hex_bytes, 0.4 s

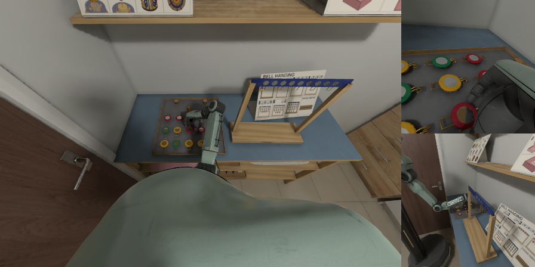R -72 725 503, -24 94 -26, -74 0 68, 34, tips 20 20 149, 20 93 150, 8 52 90, -14 48 80. Base. Camera 1550, 0 84 54, 100 0 0

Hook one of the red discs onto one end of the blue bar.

7F3803817800800800DFE7FE81B8008037AD7FC8008008008008027F0800800800
